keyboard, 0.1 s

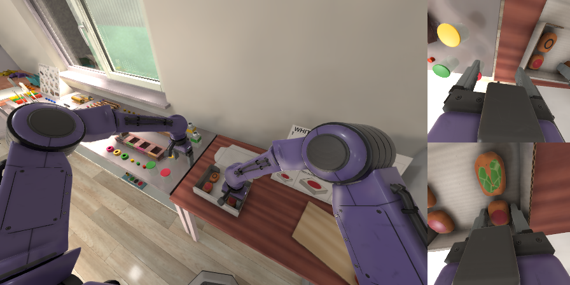R 86 650 308, 0 100 0, 87 0 -50, 52. L -148 536 458, 0 100 0, 87 0 -50, 80. Base. Camera 667, 0 68 74, 100 0 0

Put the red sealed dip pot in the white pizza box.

R> r11
